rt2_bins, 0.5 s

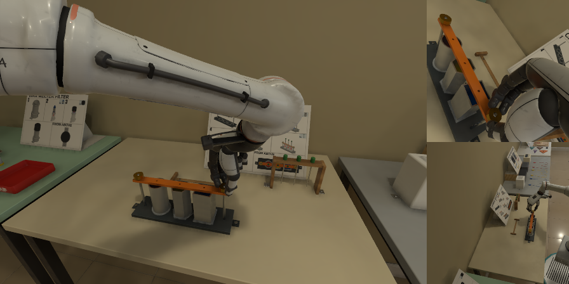R 545 -130 143, -1 0 -100, 60 80 -1, 19, tips 20 46 175, 34 87 177, 8 87 176, -14 58 89, -30 57 81. Base. Camera 157 -332 495, 77 46 -44, 51 -86 -2

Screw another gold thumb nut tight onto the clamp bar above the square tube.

0 128 128 129 129 127 39 248 130 129 128 127 126 127 128 127 128 127 129 123 128 129 124 128 128 128
